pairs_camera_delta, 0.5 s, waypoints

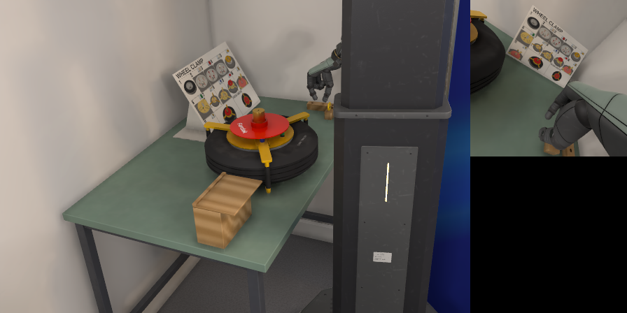R 323 -227 2020, 8 88 47, -78 -24 58, 9, tips 20 36 149, 21 77 150, 8 52 90, -14 48 80. Base. Camera 1647, -8 -88 -47

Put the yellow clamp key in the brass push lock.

position x=+64 y=-13 z=+76 rotation rx=+0.0 ry=-1.7 rz=-1.0 grip=+1 thumb thumb_x=+0 thumb_y=+0 thumb_z=+0 index index_x=+0 index_y=+0 index_z=+0 middle middle_x=-1 middle_y=+0 middle_z=+0 ring ring_x=+0 ring_y=+0 ring_z=+0 | base forward=+0 left=+0 turn_left=+0.0
